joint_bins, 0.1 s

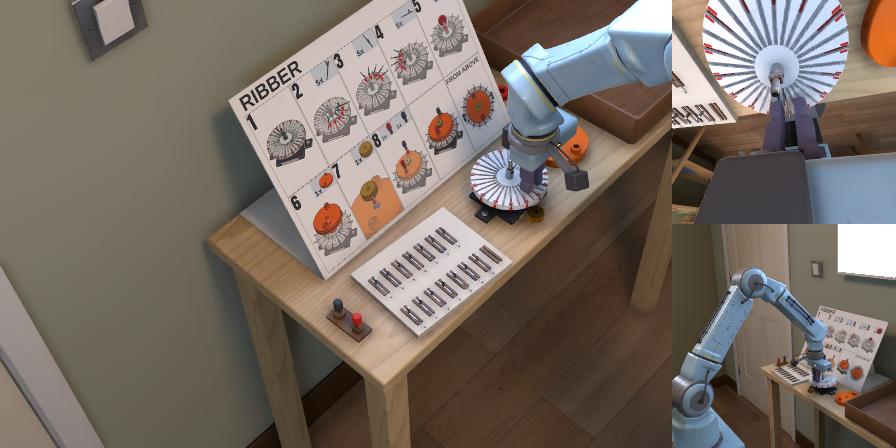R joints -10 34 -14 105 -2 50 -23, 558 -3 820, 0 0 -100, 1 -100 0, 11. Torso joints 397. Camera 4 796 1887, 51 -40 -77, -69 -72 -8

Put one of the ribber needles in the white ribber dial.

128 128 128 128 128 128 128 43 128
